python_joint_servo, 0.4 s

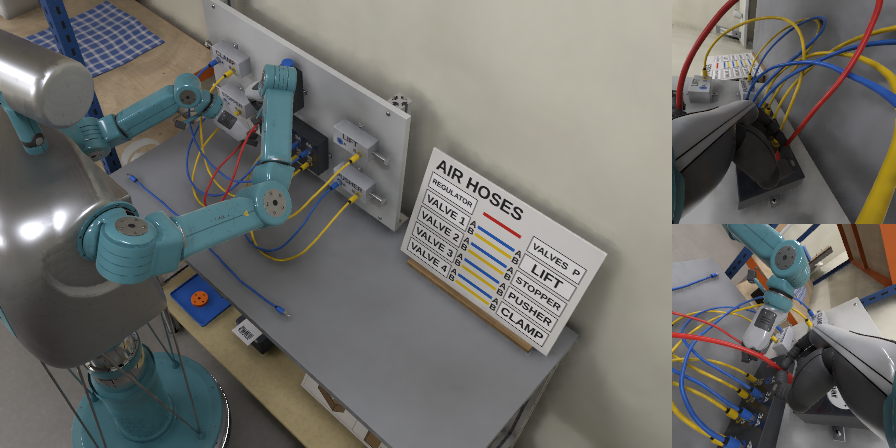R joints 70 7 -42 71 63 -81 -44, 579 4 257, 24 0 -97, 9 100 2, 0, tips 17 36 107, 19 53 109, 7 46 62. L joints 41 14 -30 90 41 -69 -68, 584 91 127, 57 10 -81, -7 99 8, 0, tips 17 -36 106, 19 -53 108, 7 -45 63. Torso joints 360. Base. Camera -199 -973 1337, 46 44 -77, 69 -72 0
right.servo_j([1.223, 0.117, -0.730, 1.245, 1.102, -1.415, -0.768])
right.gripper.move(0.000)
right.move_thumb(0.017, 0.036, 0.107)
right.move_index(0.019, 0.053, 0.109)
right.move_middle(0.007, 0.046, 0.062)
left.servo_j([0.707, 0.246, -0.515, 1.563, 0.720, -1.208, -1.188])
left.gripper.move(0.000)
left.move_thumb(0.017, -0.036, 0.106)
left.move_index(0.019, -0.053, 0.108)
left.move_middle(0.007, -0.045, 0.063)
torso.move(0.360)
base.move(0.000, 0.000, 0.000)

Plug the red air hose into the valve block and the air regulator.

right.move_thumb(0.019, 0.042, 0.104)
right.move_index(0.020, 0.047, 0.106)
left.servo_j([0.734, 0.223, -0.523, 1.476, 0.727, -1.167, -1.225])
left.move_thumb(0.018, -0.042, 0.103)
left.move_index(0.020, -0.048, 0.105)
